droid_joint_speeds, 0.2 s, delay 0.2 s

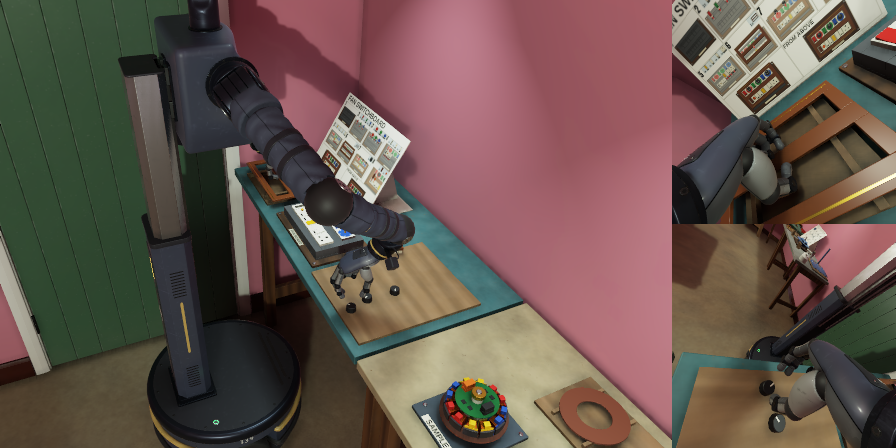R joints 32 70 -72 92 97 -80 -139, 275 -403 870, 0 0 -100, -89 46 0, 36, tips 15 21 124, 23 72 126, 6 72 125, -10 40 66, -21 39 60. L joints -32 13 3 116 10 -46 5, 325 275 827, 0 0 -100, -100 -2 0, 11, tips 17 -28 107, 17 -64 108, 6 -43 68, -10 -40 60, -21 -40 55. Torso joints 860. Base. Camera -242 -1384 1853, 35 74 -57, 91 -41 3

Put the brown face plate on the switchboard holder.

[0.00, 0.00, 0.00, 0.01, 0.00, -0.01, 0.01, 0.62, 0.000, 0.000, 0.000, 0.000, 0.000, 0.000, 0.000, 0.000, 0.000, 0.000, 0.000, 0.000, 0.000, 0.000, 0.000, 0.04, 0.02, -0.42, 0.41, -0.51, -0.41, 0.51, 1.00, 0.000, 0.000, 0.000, 0.000, 0.000, 0.000, 0.000, 0.000, -0.009, 0.000, -0.005, -0.003, -0.001, -0.001, -0.007, -0.002, 0.000, 0.000, 0.00]
